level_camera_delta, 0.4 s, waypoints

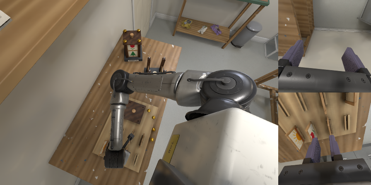R -98 698 -85, 0 100 0, 91 0 -41, 24. L -346 574 -460, 0 100 0, -46 0 -89, 94. Base. Head -62 68. Camera 861, 0 93 37, 100 0 0

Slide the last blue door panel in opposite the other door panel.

R506525472500492501500 L500500500500500500500 B500500500
